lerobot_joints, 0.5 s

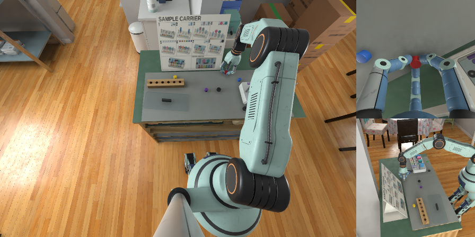R joints 13 55 60 2 57 -40, 615 -152 846, 0 -1 -100, 90 44 -1, 18, tips 0 -16 146, 15 8 146, -15 9 147. Torso joints 270. Base. Camera 29 207 1493, 36 -2 -93, -4 -100 0
{"j1.pos": 13.2, "j2.pos": 54.6, "j3.pos": 60.4, "j4.pos": 1.6, "j5.pos": 57.0, "j6.pos": -40.0, "grip.pos": 13, "thumb_x.pos": 0.0, "thumb_y.pos": -16.5, "thumb_z.pos": 146.3, "index_x.pos": 14.8, "index_y.pos": 8.3, "index_z.pos": 146.2, "middle_x.pos": -15.1, "middle_y.pos": 8.8, "middle_z.pos": 146.5, "t1.pos": 269.7, "forward.pos": 0.0, "left.pos": 0.0, "turn_left.pos": 0.0}

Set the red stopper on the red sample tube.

{"j1.pos": 15.2, "j2.pos": 49.3, "j3.pos": 62.0, "j4.pos": 1.9, "j5.pos": 60.7, "j6.pos": -36.7, "grip.pos": 2, "thumb_x.pos": 0.0, "thumb_y.pos": -11.4, "thumb_z.pos": 144.8, "index_x.pos": 9.7, "index_y.pos": 5.5, "index_z.pos": 143.9, "middle_x.pos": -8.8, "middle_y.pos": 4.8, "middle_z.pos": 143.7, "t1.pos": 269.7, "forward.pos": 0.1, "left.pos": 0.0, "turn_left.pos": 0.0}
